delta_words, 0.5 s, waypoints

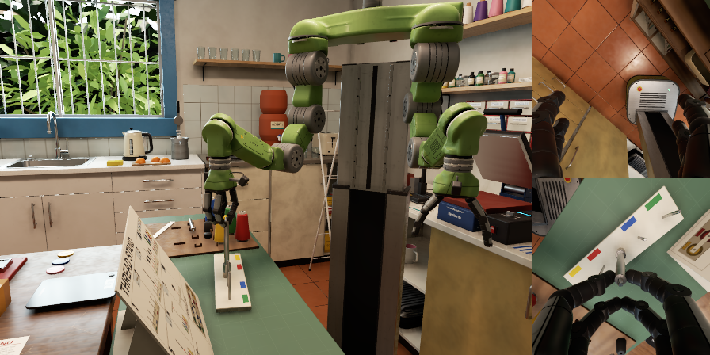R -125 305 968, 0 100 0, -49 0 -87, 9, tips 18 -13 146, 18 12 146, -18 5 146, -18 -6 145. L 433 277 795, 0 100 0, -88 0 48, 126, tips 18 74 147, 18 -74 147, -18 -74 147, -18 74 147. Base. Camera 484, 0 18 98, 100 -1 0

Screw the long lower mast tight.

R right 14 down 1 away 9 cw 55 close 9t500509496i500488494m500488494r500511494 L right 0 B500500500
